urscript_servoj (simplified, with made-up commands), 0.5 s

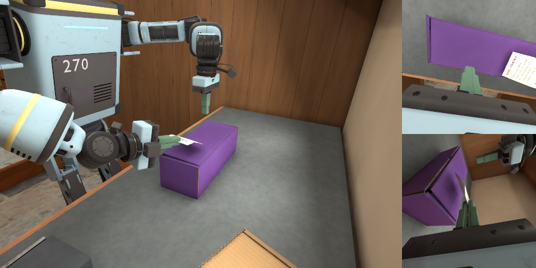R joints 96 44 -121 91 -139 -30 125, 523 -100 174, 33 93 -18, 6 17 98, 0. L joints 107 24 -102 85 96 -81 60, 509 114 200, 1 0 -100, 0 -100 0, 0. Torso joints 504. Base. Camera 841 -576 450, -41 82 -41, 89 46 3
right: servoj([1.6693, 0.7721, -2.1101, 1.5956, -2.4195, -0.5264, 2.1835])
right: rq_move(255)
left: servoj([1.8658, 0.4241, -1.7833, 1.4910, 1.6735, -1.4094, 1.0486])
left: rq_move(255)
set_torso([0.504])
set_base([0.000, 0.000, 0.0000])

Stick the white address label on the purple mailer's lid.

right: servoj([1.6655, 0.7681, -2.1060, 1.5932, -2.4150, -0.5224, 2.1807])
left: servoj([1.8655, 0.4242, -1.7834, 1.4904, 1.6734, -1.4092, 1.0478])
left: rq_move(254)
set_base([0.000, 0.000, 0.0003])
